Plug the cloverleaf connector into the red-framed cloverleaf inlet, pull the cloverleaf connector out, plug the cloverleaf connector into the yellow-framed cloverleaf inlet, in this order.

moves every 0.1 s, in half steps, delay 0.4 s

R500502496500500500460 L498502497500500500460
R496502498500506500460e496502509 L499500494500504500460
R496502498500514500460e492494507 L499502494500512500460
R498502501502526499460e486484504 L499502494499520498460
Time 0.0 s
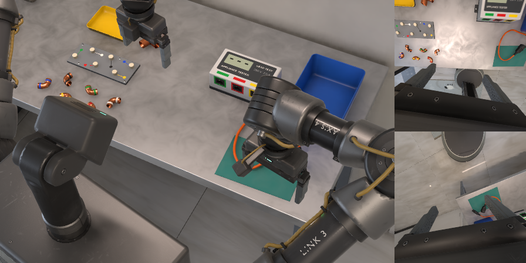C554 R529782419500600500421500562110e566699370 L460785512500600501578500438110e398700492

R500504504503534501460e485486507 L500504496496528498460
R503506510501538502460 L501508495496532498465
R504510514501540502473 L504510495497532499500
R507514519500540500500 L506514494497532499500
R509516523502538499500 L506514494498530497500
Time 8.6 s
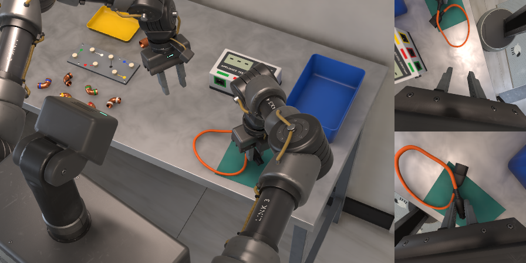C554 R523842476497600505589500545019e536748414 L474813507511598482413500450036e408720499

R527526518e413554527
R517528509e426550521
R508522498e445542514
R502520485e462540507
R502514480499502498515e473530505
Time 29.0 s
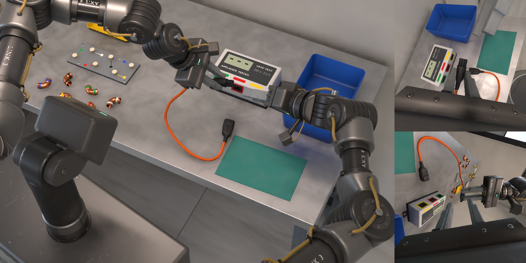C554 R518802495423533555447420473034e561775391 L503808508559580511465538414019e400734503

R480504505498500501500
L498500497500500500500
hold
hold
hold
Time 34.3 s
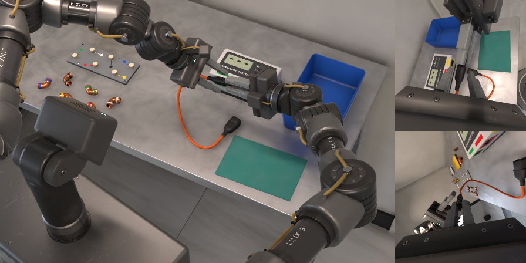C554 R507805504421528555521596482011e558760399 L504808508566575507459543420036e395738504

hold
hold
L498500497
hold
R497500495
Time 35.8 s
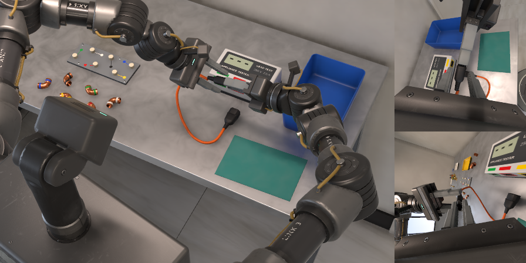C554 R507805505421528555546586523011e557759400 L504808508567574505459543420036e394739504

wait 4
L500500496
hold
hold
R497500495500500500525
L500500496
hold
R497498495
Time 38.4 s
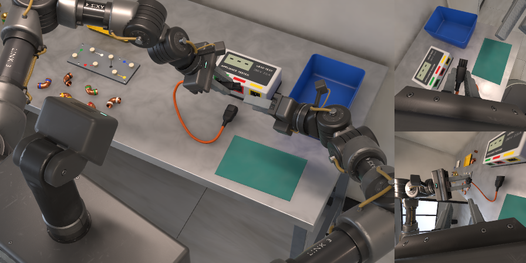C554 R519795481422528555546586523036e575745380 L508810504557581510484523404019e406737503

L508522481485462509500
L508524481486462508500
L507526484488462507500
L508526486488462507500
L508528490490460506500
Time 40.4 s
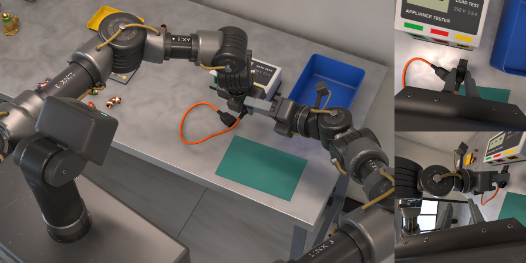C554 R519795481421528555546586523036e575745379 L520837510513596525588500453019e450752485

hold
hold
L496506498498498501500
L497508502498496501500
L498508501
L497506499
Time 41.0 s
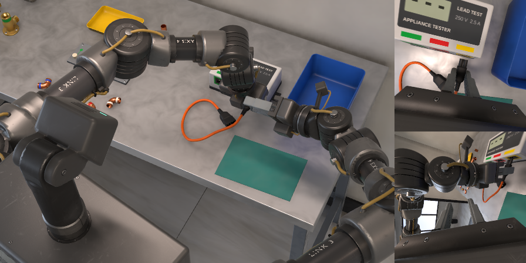C554 R519795481421528555546586523036e575745379 L520839513514596526588500453019e451753484

L495506499
L492506498
L493504500
L494502501
hold
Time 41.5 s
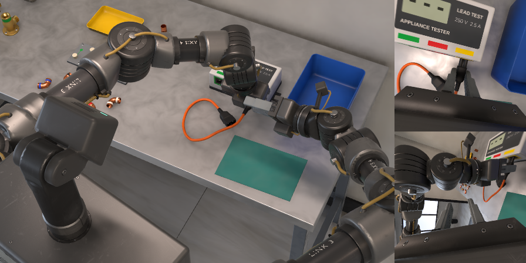C554 R519795481421528555546586523036e575745379 L522840515513596525589500454019e453754482

L495502503
hold
hold
hold
L492502498
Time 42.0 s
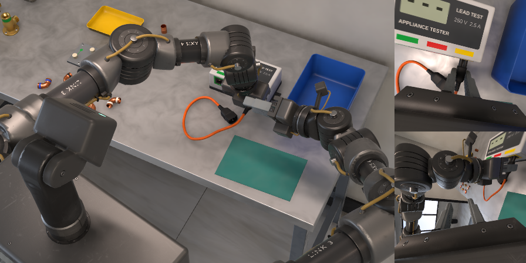C554 R519795480421528555546586523036e575745379 L522840515513596525589500454019e454755481

L490502492
L488498488
L486494485
hold
hold
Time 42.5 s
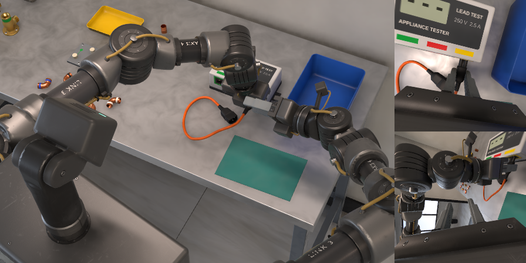C554 R519795481421528555546586523036e575745379 L522840515513596525589500454019e453754482

hold
R499502498
hold
hold
hold
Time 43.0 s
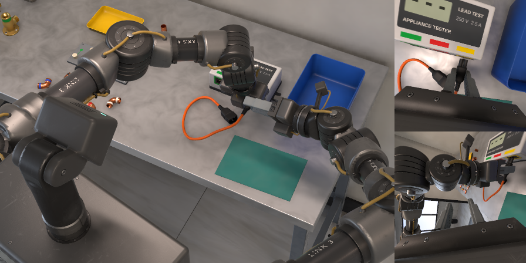C554 R519795481421528555546586523036e575745379 L521839514513596526589500454019e452754483

hold
L491502494
hold
hold
hold
L493502497
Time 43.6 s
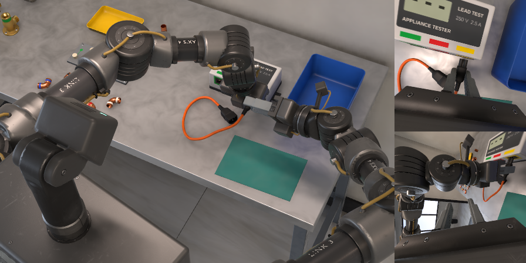C554 R519795481421528555546586523036e575745379 L521839513513596526589500454019e452754483

L495502499
L495504499
L495504499500502500500
L495506499
L495504499
L495502499
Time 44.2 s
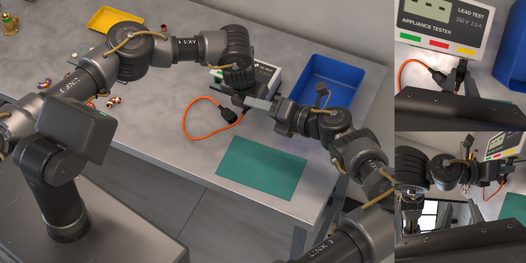C554 R519795481421528555546586523036e575745379 L521840514513596525589500454019e452754483

L495502499
R498500497 L493502497
hold
hold
hold
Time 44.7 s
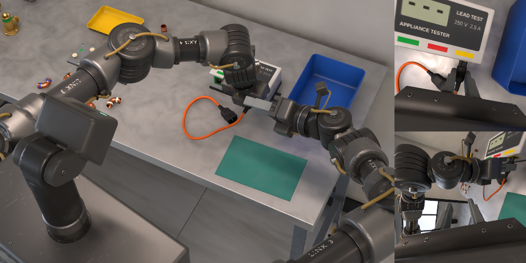C554 R519795481421528555546586523036e575745379 L522840516514596525589500454019e453755482

L493502500
L496500505
L499502510502498499500
L500502512503498498500
L497502511
L499500514503500498500
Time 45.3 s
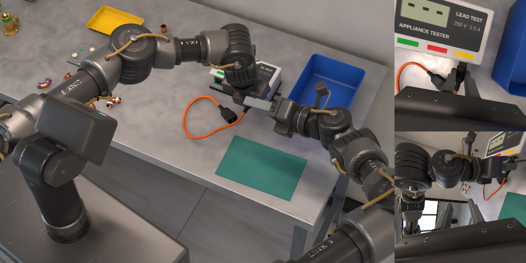C554 R519795481421528555546586523036e575745379 L522840516513596525588500453019e454755481

L500502516
L500502516505498497500
hold
hold
L496500512
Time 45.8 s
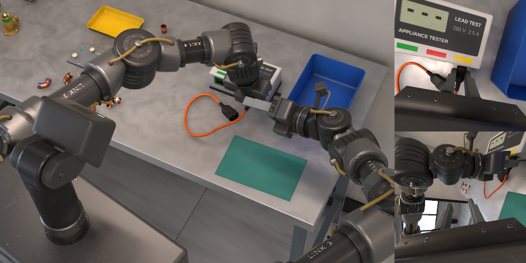C554 R519795480421528555546586523036e575745379 L523840518513596525588500453019e457756478

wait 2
L492502502502498499500
L489502497
L488502491500498500500
L486500488
L486500488497500499500
hold
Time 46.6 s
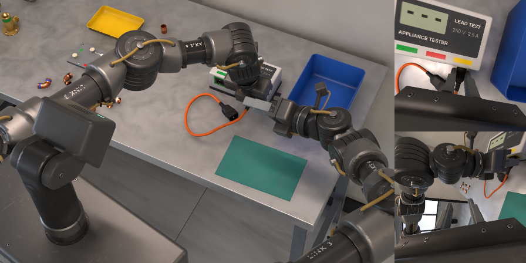C554 R519795480421528555546586523036e575745379 L523840518513596525589500454019e456755479

hold
hold
hold
L486502488498498501523
hold
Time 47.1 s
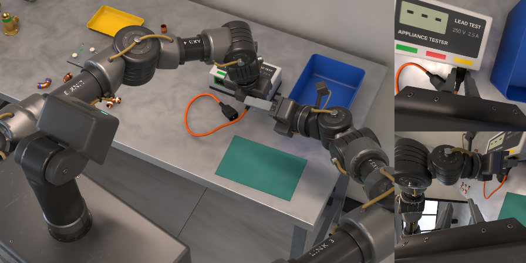C554 R519795481421528555546586523036e575745379 L523840518514596525589499454019e455755480

L486500488500500500500
hold
hold
hold
L491492489
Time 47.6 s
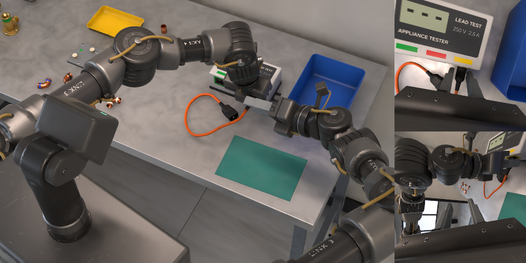C554 R519795481421528555546586523036e575745379 L523840518513596525589499454042e455755480

L490470487e523486479
L486444485
L483424480
L482414478498498501540
L484412477498500501540
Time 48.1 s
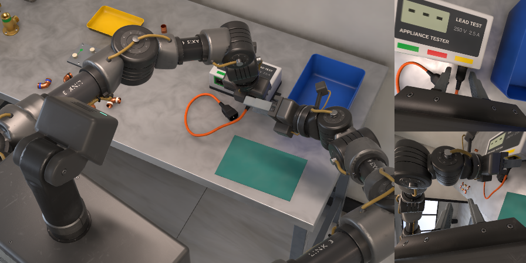C554 R519795481421528555546586523036e575745379 L523839518514596525589499454042e454753481

L485418479498500501540
L487432482499500503540
L491454485499498503540
L494480490498500501533
L493498492500500500500
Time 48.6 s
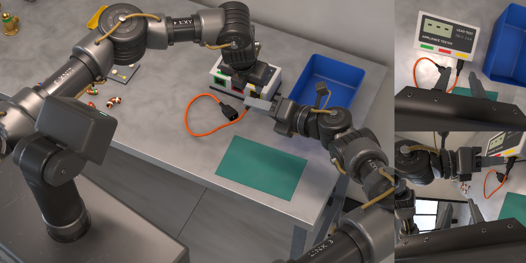C554 R519795481421528555546586523036e575745379 L521818514515596525589499453055e449739485

hold
hold
hold
hold
hold
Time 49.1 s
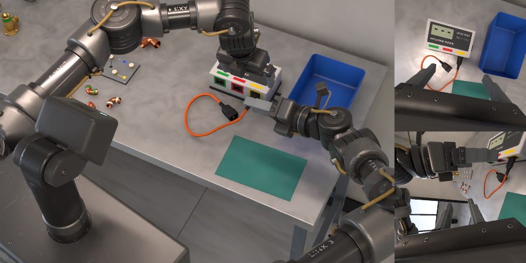C554 R519795481421528555546586523036e575745379 L520810513514596525589499454109e449735485

hold
hold
hold
hold
hold
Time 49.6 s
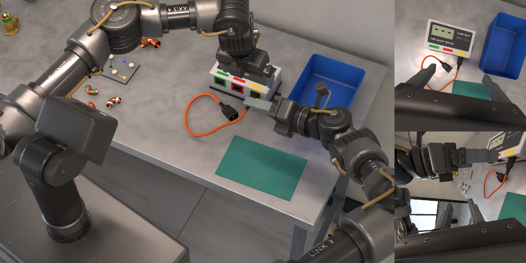C554 R519795481421528555546586523036e575745379 L520810513514596525589499454109e449735485

hold
hold
hold
hold
hold
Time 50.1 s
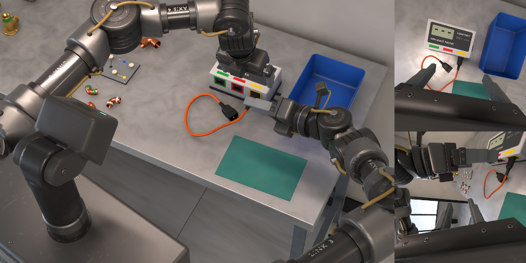C554 R519795481421528555546586523036e575745379 L520810513514596525589499454109e449735485

done
